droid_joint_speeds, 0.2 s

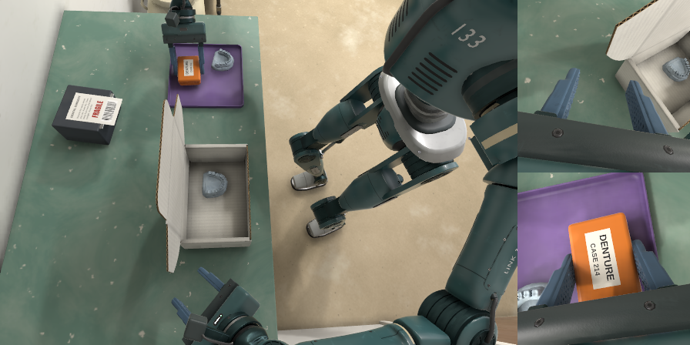R joints 57 56 -73 71 -62 63 -82, 516 -294 27, 10 63 -77, 99 -17 0, 61. L joints 49 48 -35 74 94 -67 132, 610 284 159, 44 -63 -65, -82 -58 1, 54. Torso joints 417. Base. Camera 544 308 744, -17 -33 -93, -96 28 8

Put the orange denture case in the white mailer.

[0.16, 0.15, 0.01, 0.40, -0.09, 0.03, 0.38, 0.55, 0.00, 0.00, 0.00, 0.00, 0.00, 0.00, 0.00, 0.51, 0.000, 0.000, 0.000, 0.00]
